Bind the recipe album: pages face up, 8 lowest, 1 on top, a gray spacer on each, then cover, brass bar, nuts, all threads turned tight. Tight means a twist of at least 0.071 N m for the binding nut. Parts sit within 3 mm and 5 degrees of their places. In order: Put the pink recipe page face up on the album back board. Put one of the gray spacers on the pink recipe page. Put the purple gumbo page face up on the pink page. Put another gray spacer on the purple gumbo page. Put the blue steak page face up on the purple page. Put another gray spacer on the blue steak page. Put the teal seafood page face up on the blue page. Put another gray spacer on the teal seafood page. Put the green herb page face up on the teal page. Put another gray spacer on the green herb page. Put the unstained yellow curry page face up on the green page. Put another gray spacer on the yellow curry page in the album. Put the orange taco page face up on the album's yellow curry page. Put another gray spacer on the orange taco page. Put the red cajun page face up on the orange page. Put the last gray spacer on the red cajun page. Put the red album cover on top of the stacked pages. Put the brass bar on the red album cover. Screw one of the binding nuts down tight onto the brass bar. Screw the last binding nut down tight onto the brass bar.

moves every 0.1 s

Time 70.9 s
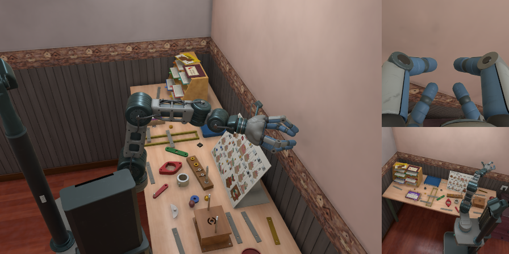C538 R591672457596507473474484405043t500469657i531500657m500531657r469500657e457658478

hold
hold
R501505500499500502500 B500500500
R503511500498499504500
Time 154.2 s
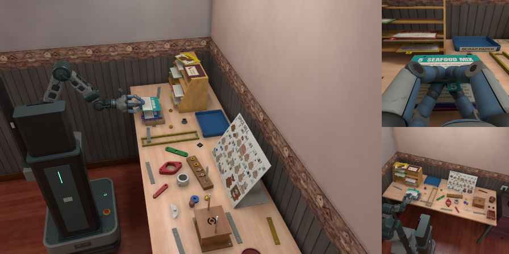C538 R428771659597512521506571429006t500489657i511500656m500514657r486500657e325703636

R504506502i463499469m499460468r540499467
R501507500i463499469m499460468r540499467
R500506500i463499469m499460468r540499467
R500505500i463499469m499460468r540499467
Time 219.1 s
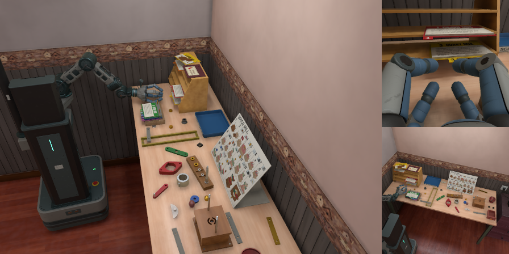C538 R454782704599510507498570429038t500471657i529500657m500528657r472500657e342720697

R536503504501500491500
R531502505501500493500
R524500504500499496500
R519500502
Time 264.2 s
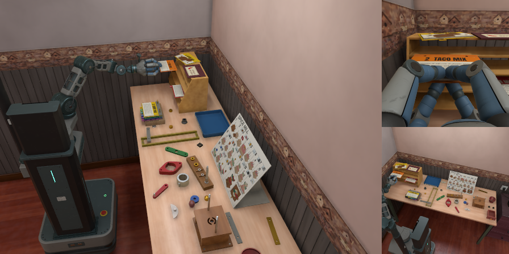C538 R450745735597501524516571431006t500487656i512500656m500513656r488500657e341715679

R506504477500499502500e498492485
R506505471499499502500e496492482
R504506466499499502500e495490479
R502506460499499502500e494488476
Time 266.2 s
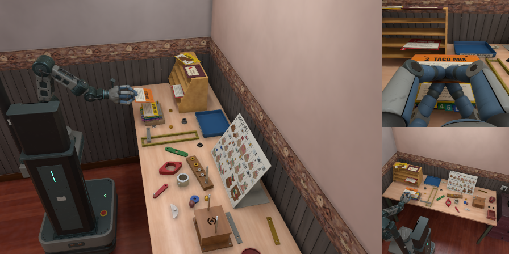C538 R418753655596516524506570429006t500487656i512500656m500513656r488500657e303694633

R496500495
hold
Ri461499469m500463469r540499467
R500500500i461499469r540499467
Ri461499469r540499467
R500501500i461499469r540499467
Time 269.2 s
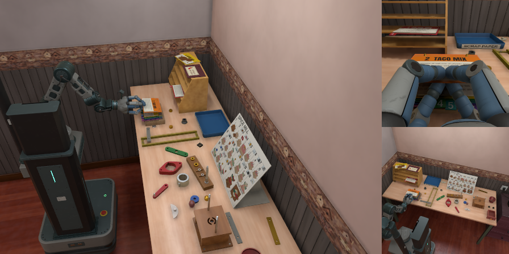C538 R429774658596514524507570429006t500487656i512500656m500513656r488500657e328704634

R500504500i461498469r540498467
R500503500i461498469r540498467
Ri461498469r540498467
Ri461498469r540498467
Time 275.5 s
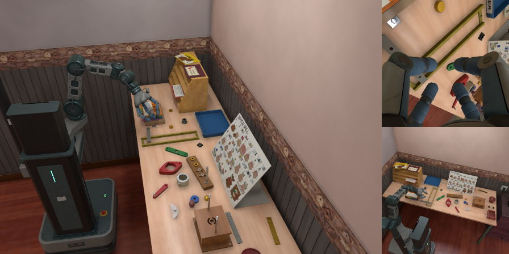C538 R449764615550579465533445424043t500469657i531500657m500531657r469500657e348695638

R497496477493491527500e539503487
R494496484498491526500e536503485
R492495490502491523500e533503484
R493496495504491520500e529503484
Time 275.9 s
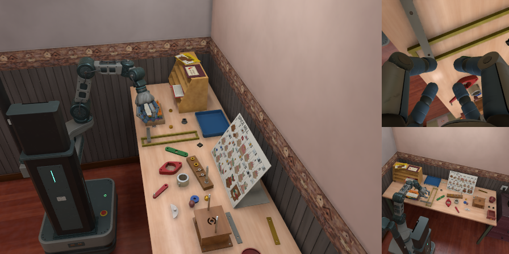C538 R446762607524591466561459433043t500469657i531500657m500531657r469500657e362697631

R493496499506491517500e525503485
R493495502508491514500e521502485
R494495503509492512500e518503485
R495496504508493509500
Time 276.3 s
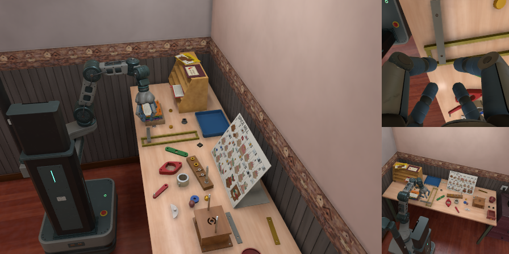C538 R442760608508597478576480438043t500469657i531500657m500531657r469500657e371697625

R496497504507494506500
R497498504505496504500
R499499502503498502500
R500500501
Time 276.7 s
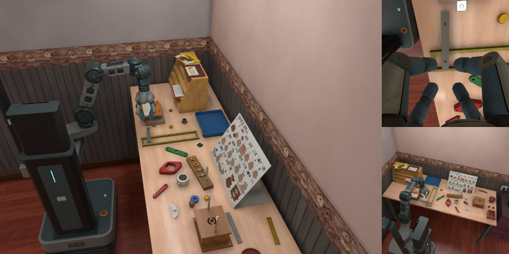C538 R441759609503599486581490442043t500469657i531500657m500531657r469500657e374698623

hold
hold
hold
R500501500
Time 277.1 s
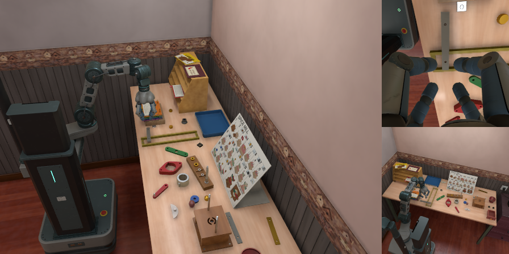C538 R441759609503599486581490442043t500469657i531500657m500531657r469500657e374698622

R500507499
R501515499
R500525500500499500500
R500533499
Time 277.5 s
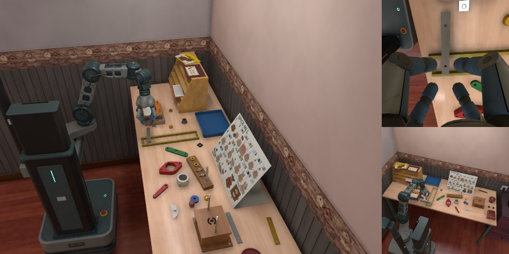C538 R441767609502599486582490443043t500469657i531500657m500531657r469500657e371698624

R500537499
R501537499
R500534499
R500528499
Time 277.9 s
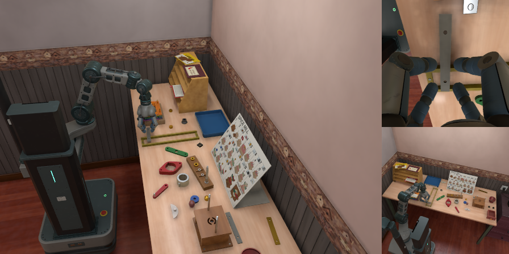C538 R441783608502599486582490443043t500469657i531500657m500531657r469500657e371698625

R500522499500499500500
R500516500
R500511500
R499507500
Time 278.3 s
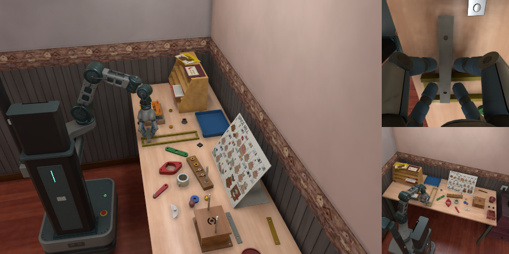C538 R441789608502599486582491444043t500469657i531500657m500531657r469500657e373699624

R500504500
hold
hold
Rt500505500i496500500m500496500r505500500
hold
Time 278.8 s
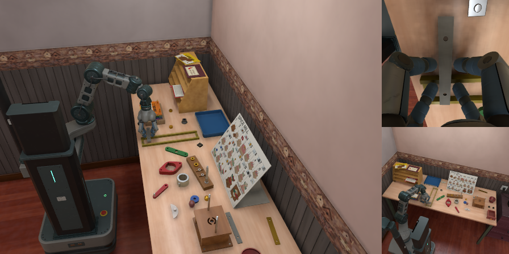C538 R442790608502599486582490444042t500470657i531500657m500531657r469500657e373700624

Rt500505500m500496500r505500500
Rt500505500i496500500m500496500r505500500
Rt500505500i496500500m500496500r505500500
Rt500505500m500496500r505500500
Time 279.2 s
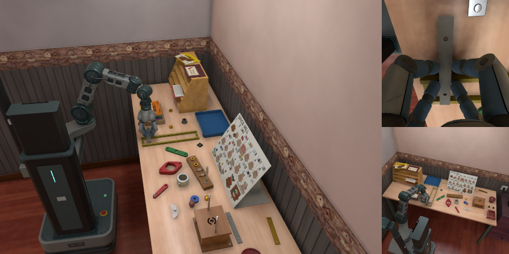C538 R442790608502599486582490444030t500476657i526500657m500526657r476500657e373700624

Rt500505500i496500500m500496500r505500500
Rt500505500i496500500m500496500r505500500
Rt500505500i496500500m500496500r505500500
Rt500505500i496500500m500495500r505500500
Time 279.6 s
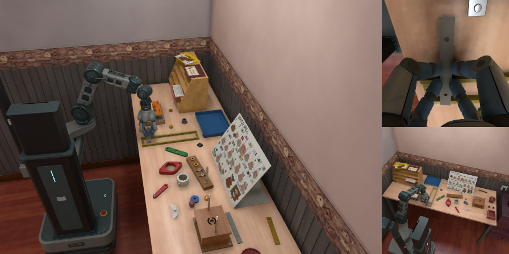C538 R441789608502599486582490444021t500482658i522500657m500522657r481500658e373700624

R500500500t500506500i496500500m500495500r505500500
Rt500504498i496500498m500496498r505500498
Rt500509495i488500494m500487494r513500493
Rt500514491i479500489m500479488r521500487
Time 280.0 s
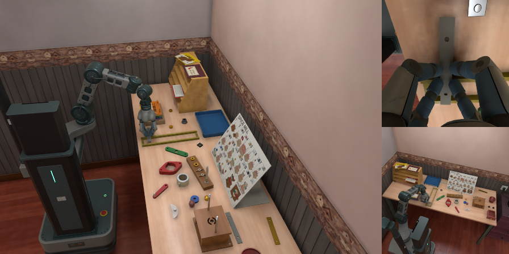C538 R441789608502599486582490444020t500482658i522500658m500521658r482500658e373699624

Rt500516491i477500488m500477487r524500486
Rt500516491i477500487
R500500500
R500497500
R500492500
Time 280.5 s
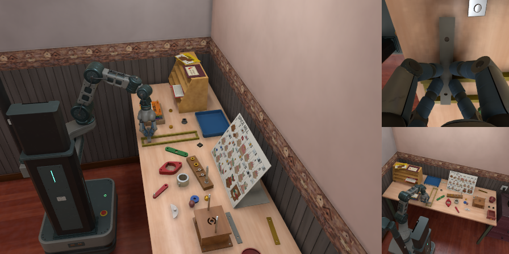C538 R441789608502599486582490444020t500482658i522500658m500521658r482500658e373699624

R500485500
R500480500
R500473500
R500468502
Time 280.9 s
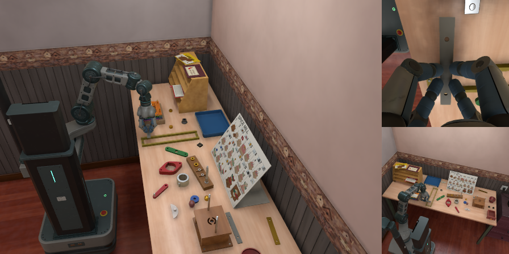C538 R442781608502599486582490444020t500482658i522500658m500521658r482500658e371698624

R500468507
R500471513501500500500
R500477522502499500500
R499483531502499501500
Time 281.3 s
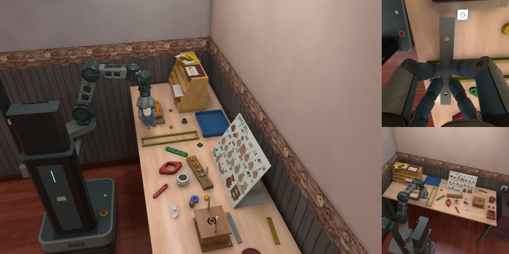C538 R442768614503599488582491444020t500482658i522500658m500521658r482500658e369698626

R499492540503499501500
R500498547504499501500
R499500550504499501500
R499502552504498501500
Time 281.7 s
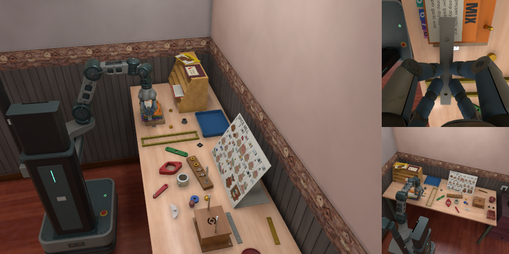C538 R441766633501600492583495445020t500483658i522500658m500521658r482500658e370699632

R500502551504498501500
R500501548504498501500
R500501542504499500500
R500501535504499500500
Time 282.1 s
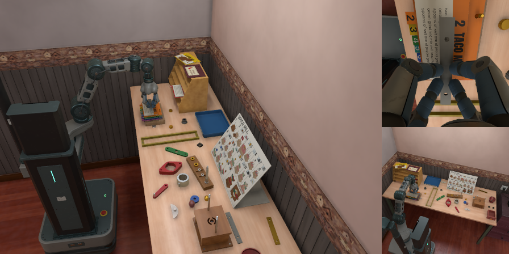C538 R441767653500600497585498447020t500483658i522500658m500521658r482500658e371702639

R500500525
R500500516
R500500508501500500500
hold
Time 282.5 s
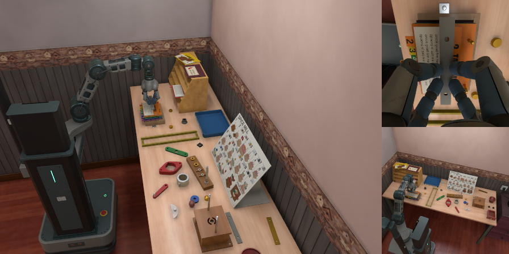C538 R441767661500600499585500447020t500483658i522500658m500521658r482500658e372703641

R501500500501500500500
hold
hold
hold
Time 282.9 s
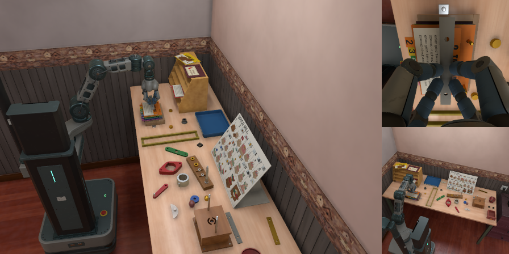C538 R442767661500600500585500447020t500483658i522500658m500521658r482500658e372703641

R504501500
R509501500
R516502500500499500500
R519503500
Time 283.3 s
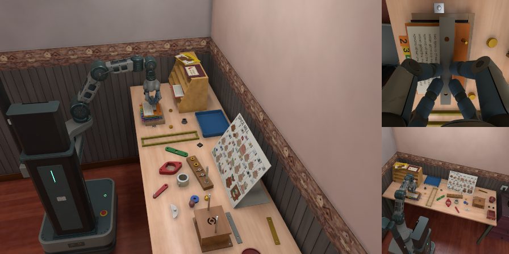C538 R445768661500600500585500448020t500483658i522500658m500521658r482500658e376705641

R519504500
R516504500
R511504500
R506505501499499499500
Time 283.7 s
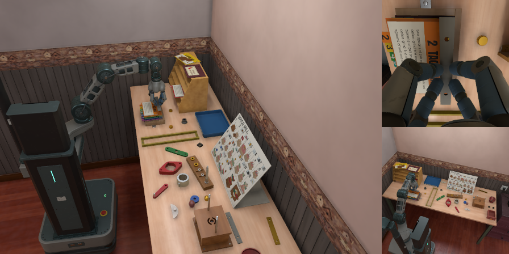C538 R452770661500600500585500448020t500483658i522500658m500521658r482500658e383709641

R502505500
R500505500500500500500
R500505500
R500503500
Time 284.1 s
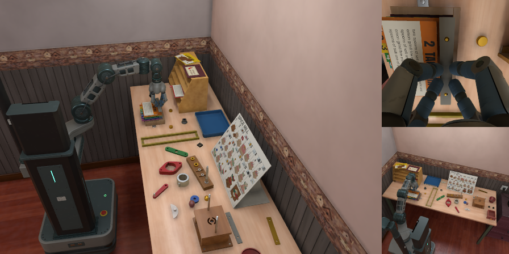C538 R453772661500600499586500448020t500483658i522500658m500521658r482500658e383710642

hold
hold
R500504500
R500508500
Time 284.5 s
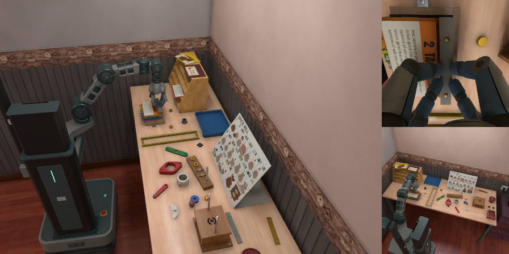C538 R453773661500600499586500448020t500483658i522500658m500521658r482500658e383710642

R499509500
R499510500r523500486
Rt500511494i483500491m500483491r516500490
R500501500t500501497i494500496m500494496r504500496
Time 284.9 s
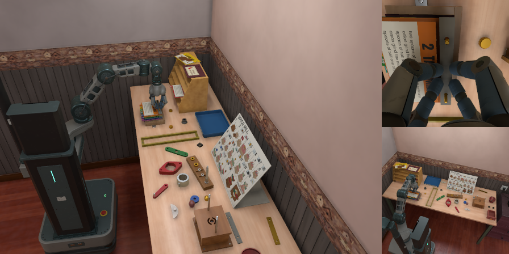C538 R452776661500600499586500448020t500483658i522500658m500521658r482500658e383710642

Rt500494499i502500499m500502499r495500499
Rt500493500i503500500m500504500r493500500
Rt500492501r492500501
R500499499t500493501i506500501m500507501r492500501
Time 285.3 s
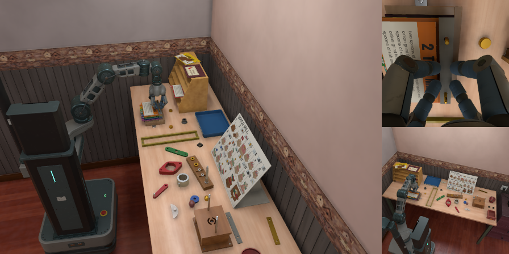C538 R452776661500600499586500448029t500476657i524500657m500524657r476500657e383710642

R500495500m500505500
R500489500r497500500
R499482500r499500500
R499477500
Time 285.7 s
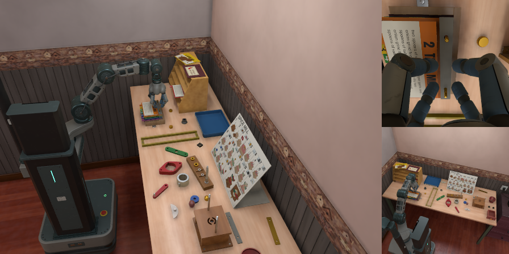C538 R452772661500600499586500448038t500471658i528500658m500528657r471500658e383709641

R499477500e506492490
R499481500e510489477
R498489498e508491474
R498494499e504497485
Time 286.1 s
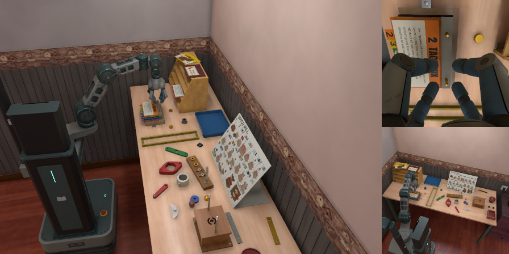C538 R452764661500600499586500448038t500471658i528500658m500529657r471500658e385706634

hold
hold
hold
hold
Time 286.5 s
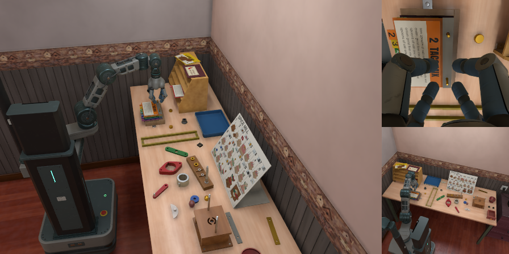C538 R451763661500600500586500448038t500471658i528500658m500529657r471500658e386706633

hold
R500500501500501499500
R502500504500503498500
R504501509501505496500
R507502515502509494500e493499510
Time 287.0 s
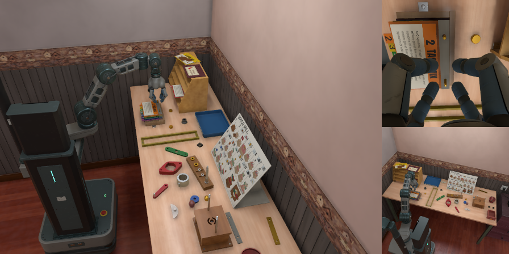C538 R453764663503600500583498445038t500471658i528500658m500529657r471500658e385706634

R508501519503513491500e489499515
R509500523504516489500e485499518
R511499525505518487500e482498520
R511497528507521485500e478497521
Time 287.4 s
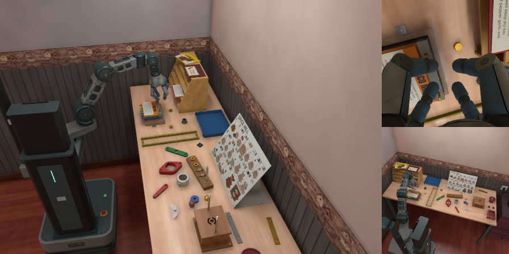C538 R457764672518598503568490427038t500471658i528500658m500529657r471500658e380705641

R509495530509523484500e474498522
R507492530511524483500e469498521
R505488528514525482500e465497520
R502485526516525481500e462497518
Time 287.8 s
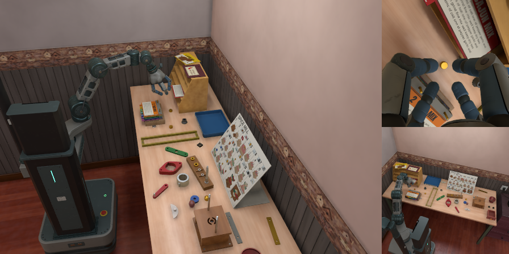C538 R462761685542590508536491407038t500471658i528500658m500529657r471500658e368705650

R499482523518524481500e460497515
R496479519520523482500e459498512
R492476515521522483500e459498508
R490475511522520483500e459498504
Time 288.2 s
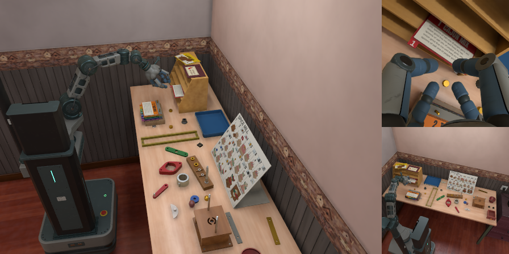C538 R461752693567573512503513401038t500471658i528500658m500529657r471500658e352704656

R488475507522517484500e461498501
R487474503521515485500e464497499
R487475500520513487500e468498497
R487478498519510489500e472499495
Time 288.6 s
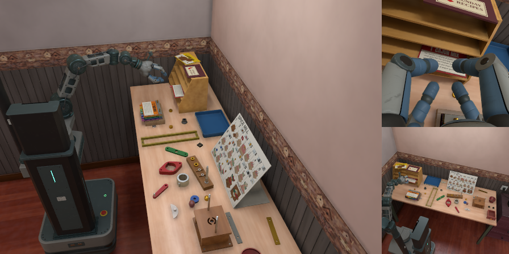C538 R457741696584553515488544411038t500471658i528500658m500529657r471500658e337703656

R488480497516507490500e476500494
R490483497513506492500e481500495
R492488497510504494500e485500495
R495492498507503496500
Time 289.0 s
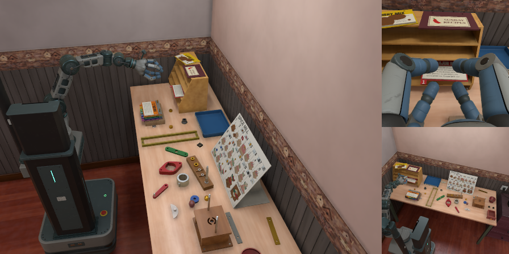C538 R452733695591539516487563424038t500471658i528500658m500529657r471500658e328703653

R497495499
hold
R500500500500500500500
R500500499
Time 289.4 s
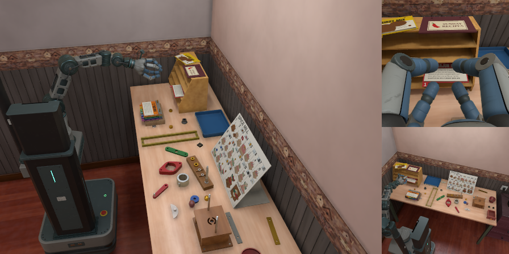C538 R452732694592537516487566426038t500471658i528500658m500529657r471500658e327703653

hold
hold
R500505500
R500512500
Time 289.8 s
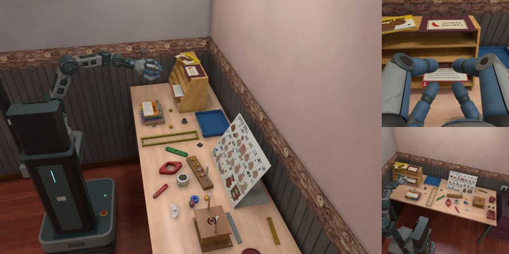C538 R452733694592537516487566426038t500471658i528500658m500529657r471500658e327703653

R500522500
R500531500
R500540501
R500546501
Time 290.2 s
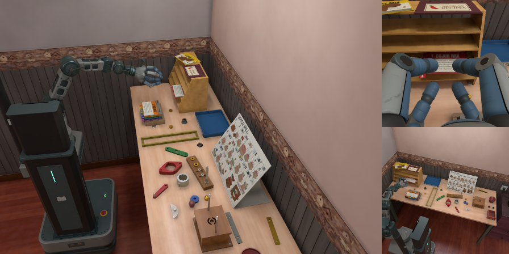C538 R452748694592537516487566426038t500471658i528500658m500529657r471500658e329705654

R500545500
R500539500
R499529500
R499521500
